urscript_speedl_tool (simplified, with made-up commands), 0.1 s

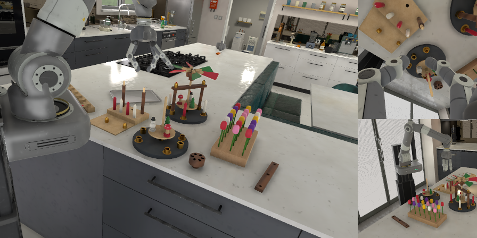R -118 294 1114, 8 99 -8, 97 -6 24, 28, tips 0 -27 176, 30 125 157, 0 25 178, -30 122 159. Base. Camera 569, 6 43 90, 99 -14 0

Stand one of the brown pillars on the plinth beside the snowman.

speedl(in_tool([0.196, -0.116, 0.001, -0.02, 0.18, -0.02]), a=5)
rq_move(208)
set_thumb([0.000, 0.000, 0.000])
set_index([0.000, 0.000, 0.000])
set_middle([0.000, 0.000, 0.000])
set_ring([0.000, 0.000, 0.000])
set_base([0.000, 0.000, 0.00])
